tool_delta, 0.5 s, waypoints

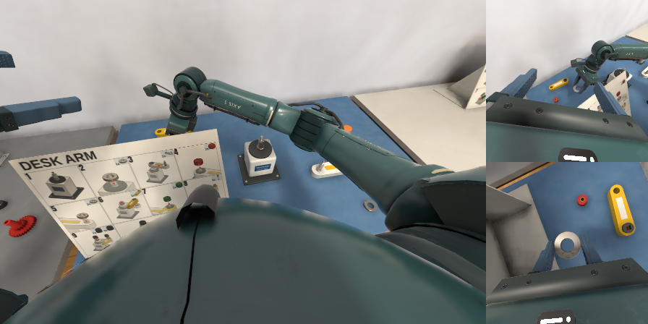R -228 381 365, -51 86 -2, -5 0 100, 48. L -307 125 234, 30 39 87, 84 34 -43, 110. Base. Head -12 54. Camera 528, 0 81 58, 100 0 0

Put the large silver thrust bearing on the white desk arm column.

R536499391485501524495 L500500500
